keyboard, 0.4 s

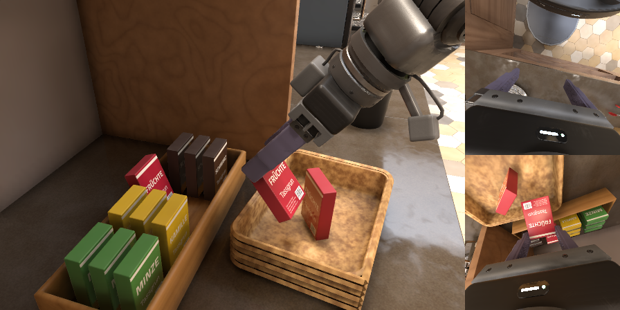R 44 256 418, -55 79 28, -46 0 -89, 61. L 625 170 -24, 0 100 0, 95 0 -31, 110. Camera 398, 0 52 85, 100 0 0

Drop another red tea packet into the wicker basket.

R> a3 f47 w3 x2
